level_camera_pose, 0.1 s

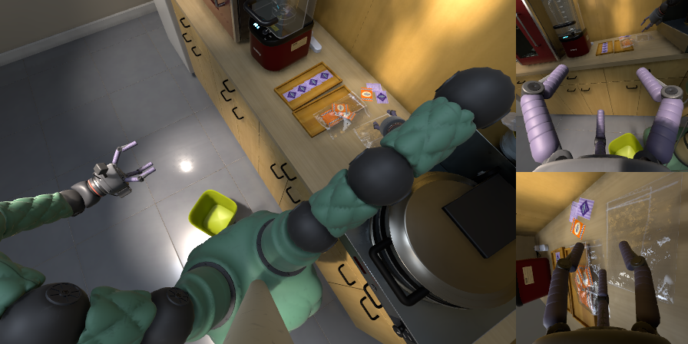R 513 783 542, 22 64 73, 75 36 -55, 60. L -352 669 321, 78 7 62, 62 -28 -74, 102. Camera 1717, 0 93 38, 100 0 0
R628696385522564573575536445060 L412667330578507562562472426102

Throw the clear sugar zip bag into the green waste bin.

R630702386526568569569537438060
